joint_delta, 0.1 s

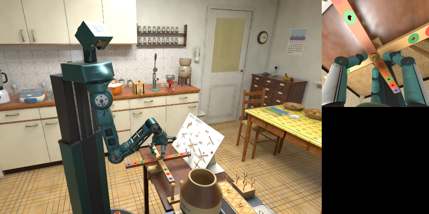R joints -42 2 133 23 -99 155, 283 245 903, 0 1 -100, -20 -98 -1, 43, tips 0 -30 153, 26 15 153, -26 15 152. Torso joints 679. Base. Camera 785 -685 1599, -44 83 -34, 88 47 0

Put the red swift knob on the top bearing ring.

R530556461506479501506t500498500i503501500m497502500 B500500500
